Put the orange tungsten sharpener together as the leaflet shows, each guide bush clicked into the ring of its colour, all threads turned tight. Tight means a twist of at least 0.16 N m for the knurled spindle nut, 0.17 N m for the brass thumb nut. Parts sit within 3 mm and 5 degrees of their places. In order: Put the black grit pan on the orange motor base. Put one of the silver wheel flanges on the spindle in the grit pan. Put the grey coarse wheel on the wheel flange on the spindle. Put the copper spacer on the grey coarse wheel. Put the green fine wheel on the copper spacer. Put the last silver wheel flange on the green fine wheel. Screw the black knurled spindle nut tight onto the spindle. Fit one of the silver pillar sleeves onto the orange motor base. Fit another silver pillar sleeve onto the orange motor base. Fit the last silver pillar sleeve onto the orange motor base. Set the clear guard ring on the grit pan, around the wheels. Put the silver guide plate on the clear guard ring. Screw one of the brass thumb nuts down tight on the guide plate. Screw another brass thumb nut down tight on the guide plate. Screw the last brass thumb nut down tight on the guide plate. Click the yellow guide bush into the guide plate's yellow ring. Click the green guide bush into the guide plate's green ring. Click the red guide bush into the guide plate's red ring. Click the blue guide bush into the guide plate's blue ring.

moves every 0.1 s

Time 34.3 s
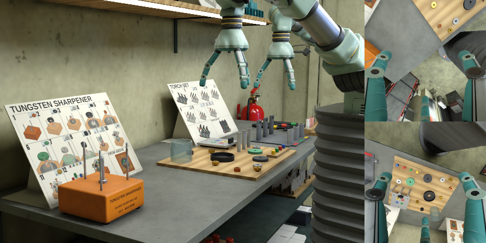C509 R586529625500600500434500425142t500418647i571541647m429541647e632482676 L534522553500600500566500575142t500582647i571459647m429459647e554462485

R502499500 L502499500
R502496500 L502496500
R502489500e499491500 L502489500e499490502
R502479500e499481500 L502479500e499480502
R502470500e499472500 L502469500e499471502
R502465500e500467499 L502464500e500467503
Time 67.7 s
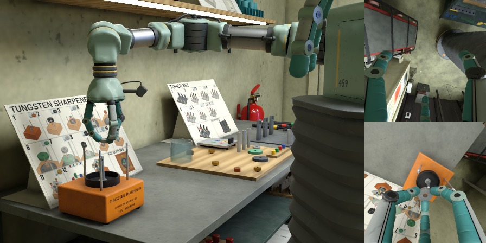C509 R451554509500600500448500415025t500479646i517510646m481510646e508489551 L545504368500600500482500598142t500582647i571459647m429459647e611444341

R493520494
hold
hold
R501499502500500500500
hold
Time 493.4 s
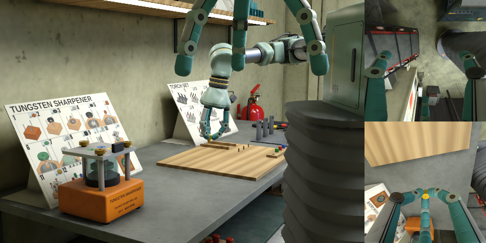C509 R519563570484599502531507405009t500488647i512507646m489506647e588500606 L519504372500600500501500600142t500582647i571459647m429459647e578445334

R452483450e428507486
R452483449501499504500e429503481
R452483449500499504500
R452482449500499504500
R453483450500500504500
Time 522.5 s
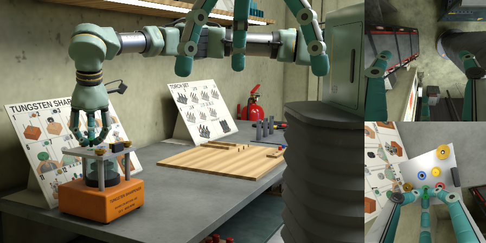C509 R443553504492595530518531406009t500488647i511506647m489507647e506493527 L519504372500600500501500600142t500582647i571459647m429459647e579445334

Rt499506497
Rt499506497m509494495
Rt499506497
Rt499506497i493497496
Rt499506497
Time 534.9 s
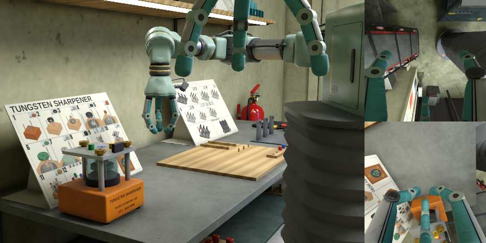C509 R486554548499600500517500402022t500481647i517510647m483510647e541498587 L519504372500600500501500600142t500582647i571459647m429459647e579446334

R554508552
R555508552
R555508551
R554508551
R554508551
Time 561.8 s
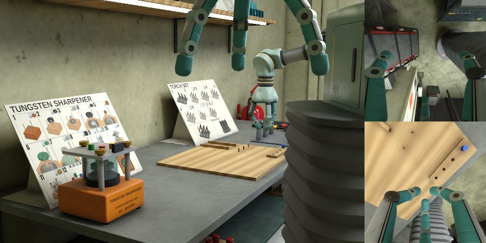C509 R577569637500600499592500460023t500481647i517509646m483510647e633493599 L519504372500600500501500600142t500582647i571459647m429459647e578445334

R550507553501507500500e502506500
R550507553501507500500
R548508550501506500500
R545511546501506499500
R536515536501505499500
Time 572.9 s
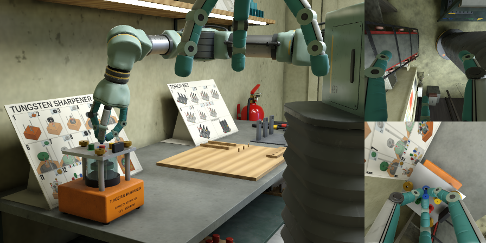C509 R449553513473595515584531455009t500488646i512506646m489506646e515495555 L519504372500600500501500600142t500582647i571459647m429459647e579446334

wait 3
R501501501
R501504501
R501506501
R501506501
R501504501
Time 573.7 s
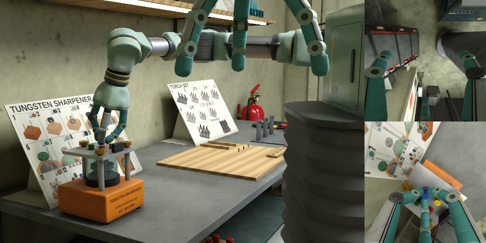C509 R449555513473595515584531455009t500488646i512506646m489506646e515496554 L519504372500600500501500600142t500582647i571459647m429459647e579446334

R502503500
hold
R503500500500500499500
R501499501497500494500
R499499503493500488500
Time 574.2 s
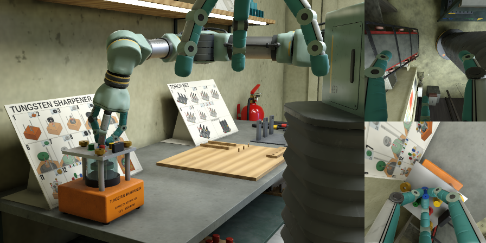C509 R449556513474595515584530455009t500488646i512506646m489506646e514496554 L519504372500600500501500600142t500582647i571459647m429459647e579446334

R496499504491500483500
R496500504490500482500
R496499503491500484500
R497499503492500487500
R499499502494500492500
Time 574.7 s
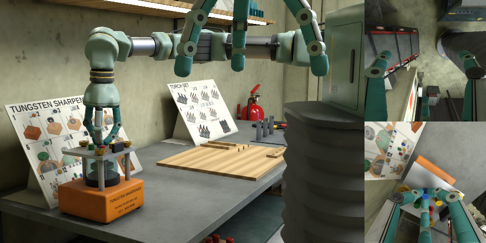C509 R448556513496600502588504452009t500488646i511506646m489506646e512496547 L519504372500600500501500600142t500582647i571459647m429459647e579446334

hold
hold
R502498501500500500500
hold
hold
Rt500503499i496497498m504498499
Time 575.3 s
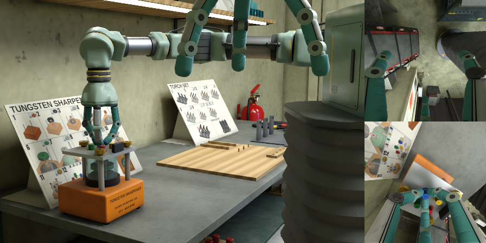C509 R448556513500600500588500452009t500488646i511506646m489506646e511496546 L519504372500600500501500600142t500582647i571459647m429459647e579446334

Rt500499500i499500500m501500500
Rt500498500i501501500m499501500
Rt500497500i502501500m498501500
Rt500497499i503502499m497502499
Rt500498500
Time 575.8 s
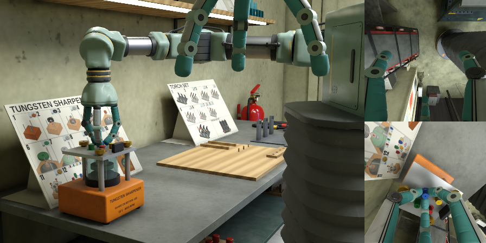C509 R448556513500600500588500452015t500484646i514507646m487507647e511496546 L519504372500600500501500600142t500582647i571459647m429459647e579446334

Rt500498500m498502500
hold
R501497501i500500501
R502493501i500500501
R502489502
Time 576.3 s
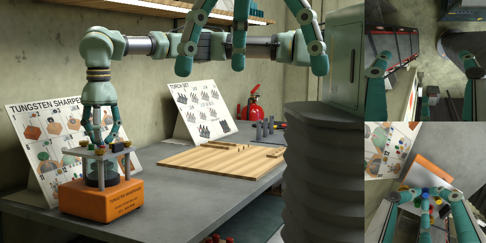C509 R447555513500600500588500452019t500482646i515509647m485509647e511496546 L519504372500600500501500600142t500582647i571459647m429459647e579446334

R502487501
R502488502
hold
hold
hold
Rt500505500i495498500m504498500
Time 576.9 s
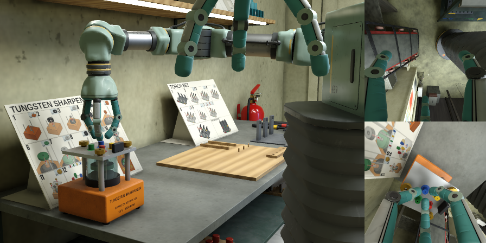C509 R448552514500600500588500452019t500482646i515509647m485509647e511493546 L519504372500600500501500600142t500582647i571459647m429459647e579446334

hold
Rt500505500i495497500m505497500
Rt500505500i495497500m505497500
Rt500505500i495497500m505497500
Rt500505500i495497500m505497500
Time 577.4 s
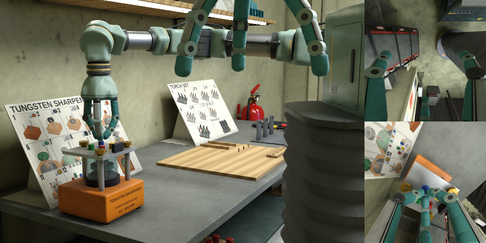C509 R448552514500600500588500452004t500490647i509505647m491505647e511493546 L519504372500600500501500600142t500582647i571459647m429459647e579446334

Rt500505500i495497500m505497500
Rt500501500i498498499m502499499
R502500500t500505498i493496496m506496496
R502504500m507496496
R502507500
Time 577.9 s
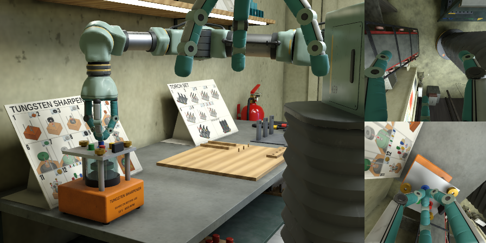C509 R448552513500600500588500452000t500493647i506504647m493504647e511493546 L519504372500600500501500600142t500582647i571459647m429459647e579446334

R501508501t500505498
R501509501
R501512502
R501513502
hold
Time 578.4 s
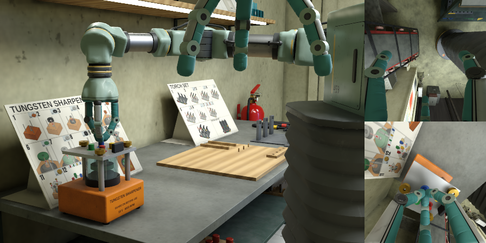C509 R448553513499600499588500452000t500492647i507503647m494503647e511494546 L519504371500600500501500600142t500582647i571459647m429459647e578445334

R500510502
R500505502
R500501502
R501497502t500504497m506498497
R501495502t500503498i495498498m504498498
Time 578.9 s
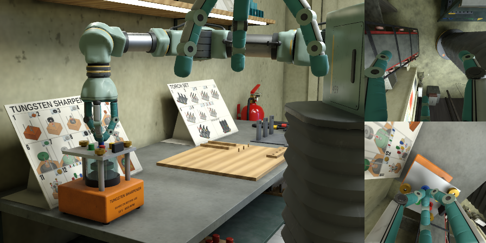C509 R447553513500600500588500452000t500493647i507504647m494504647e511494545 L519504372500600500501500600142t500582647i571459647m429459647e578445334

Rt500497499i501501499m498501499
Rt500491500i508505500m492505500
Rt500489500i510506500m491506500
Ri508505500m492505500
Rt500496500
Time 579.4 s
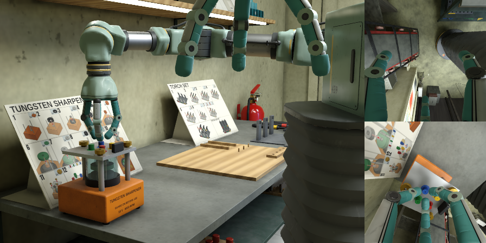C509 R448552514500600500588500452020t500482647i515509647m485509647e511493546 L519504372500600500501500600142t500582647i571459647m429459647e579446334

Ri501500500m498501500
Rm499500500
R502501500
R502505500
R502509501
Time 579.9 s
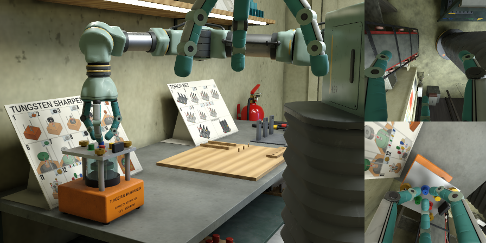C509 R448553513500600500588500452021t500481647i516509647m484509647e511494546 L519504372500600500501500600142t500582647i571459647m429459647e579446334

R502511501
R501509501
R501505501
hold
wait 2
Rt500504500i496498500m503498500
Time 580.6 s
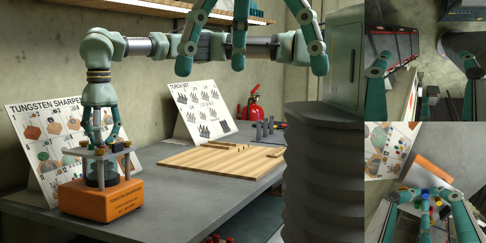C509 R447556514500600500588500452021t500481647i516509647m484509647e511496546 L519504372500600500501500600142t500582647i571459647m429459647e579446334

Rt500505500i495497500m504498500
Rt500505500m504497500
Rt500505500i495497500m504497500
Rt500505500i499500500m504497500
Rt500501499i497498498m502499499
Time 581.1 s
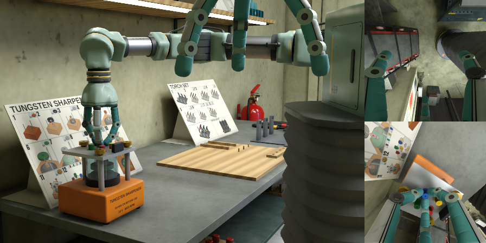C509 R447556514500600500588500452011t500487647i512507648m488507648e511496546 L519504372500600500501500600142t500582647i571459647m429459647e579446334

Rt500504497i493496495m506497496
Ri493496496
Ri494497497m505498497
R502497501t500503499
R502496501
R502495501
R502495501
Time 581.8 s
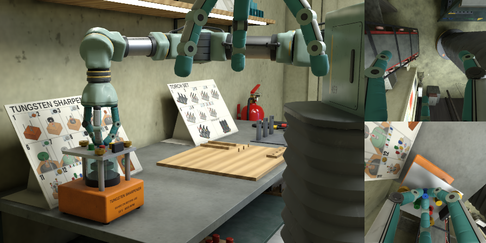C509 R448556514500600500588500452010t500487647i511506647m488507646e511496546 L519504372500600500501500600142t500582647i571459647m429459647e579446334

Rt500504498m505497497
R502495501t500505498i493496497m506497497
Rt500505497i493496496m507496496
hold
Ri493496496
Rt500505498
Rt500502499i496498498m504498498
Rt500500501i500500501m501500500
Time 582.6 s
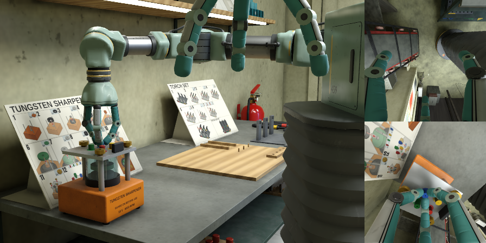C509 R448556514500600500588500452010t500487646i511506647m488507646e511495546 L519504372500600500501500600142t500582647i571459647m429459647e579446334

Rt500498500i501501500m499501500
Rt500497500i502501500m497501500
Rt500497499i503502499m497502499
Rm498501500
Rt500498500i503502500m499501500
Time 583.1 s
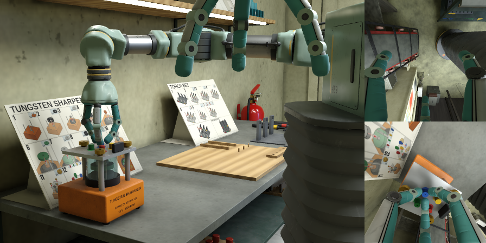C509 R448555514500600500588500452017t500484646i514508647m485508646e511495546 L519504372500600500501500600142t500582647i571459647m429459647e579446334

hold
R502493500
R502482500
R504470500t500491500i507504499m493505500
R508461501t500483500i514508499m485509500
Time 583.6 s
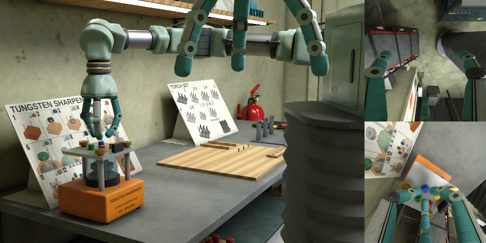C509 R448549513500600500588500452027t500478646i518511646m482511646e511493546 L519504372500600500501500600142t500582647i571459647m429459647e579446334

R520464501t500481500i516509500m483510500
R534472502
R548484502
R560493503m498501500
R565497502
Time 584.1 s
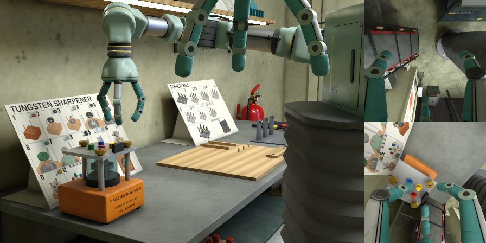C509 R463541514499600500588501452059t500462646i532519647m467519646e517487557 L519504372500600500501500600142t500582647i571459647m429459647e579446334

R568499502
R561499501
R550499501
R535499501
hold
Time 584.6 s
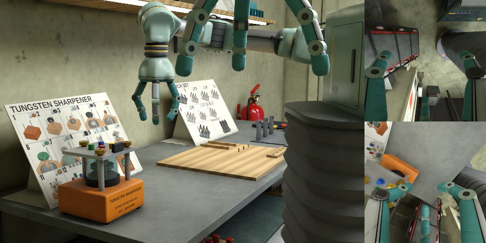C509 R484541514499600500588501452060t500462646i532519647m467519646e525488571 L519504372500600500501500600142t500582647i571459647m429459647e579446334

hold
hold
hold
hold
R502499500
hold
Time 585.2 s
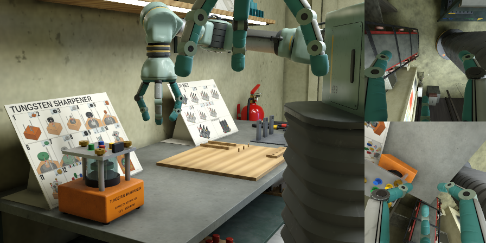C509 R485541514500600500588500452060t500462646i532519647m467519646e526488571 L519504372500600500501500600142t500582647i571459647m429459647e579446334

hold
hold
hold
hold
R501499500
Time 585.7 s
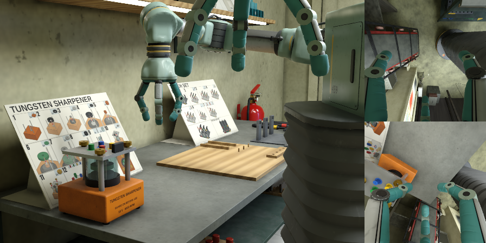C509 R485541514500600500588500452060t500462646i532519647m467519646e526488571 L519504372500600500501500600142t500582647i571459647m429459647e579446334

hold
hold
hold
hold
hold
